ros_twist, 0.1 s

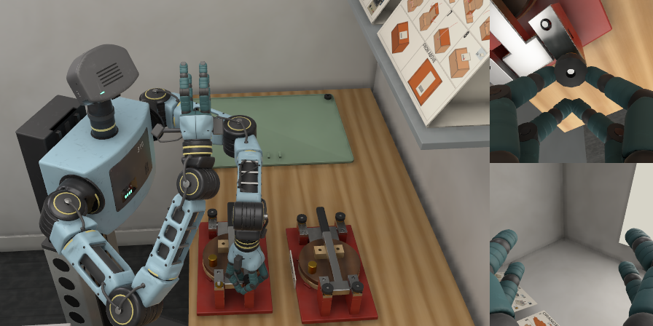R 349 -70 680, -25 60 76, 29 -70 66, 99, tips 19 -58 131, 19 58 131, -19 58 131, -19 -58 131. L 468 -109 124, -1 -8 -100, 99 -17 0, 22, tips 19 18 130, 19 -20 130, -19 -4 131, -19 6 131. Base. Camera 806 -1008 1282, -27 73 -63, 94 35 0

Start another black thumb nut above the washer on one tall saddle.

right_twist: {linear: {x: 0.000, y: 0.000, z: 0.000}, angular: {x: 0.00, y: 0.00, z: 0.00}}
right_gripper: {position: 0.100}
right_thumb: {thumb_x: 0.000, thumb_y: 0.000, thumb_z: 0.000}
right_index: {index_x: 0.000, index_y: 0.000, index_z: 0.000}
right_middle: {middle_x: 0.000, middle_y: 0.000, middle_z: 0.000}
right_ring: {ring_x: 0.000, ring_y: 0.000, ring_z: 0.000}
left_twist: {linear: {x: -0.033, y: 0.030, z: 0.000}, angular: {x: 0.00, y: -0.07, z: -2.11}}
left_gripper: {position: 0.026}
left_thumb: {thumb_x: 0.000, thumb_y: 0.024, thumb_z: 0.001}
left_index: {index_x: 0.000, index_y: -0.025, index_z: 0.001}
left_middle: {middle_x: 0.000, middle_y: -0.023, middle_z: 0.001}
left_ring: {ring_x: 0.000, ring_y: 0.023, ring_z: 0.001}
cmd_vel: {linear: {x: 0.000, y: 0.000}, angular: {z: 0.00}}
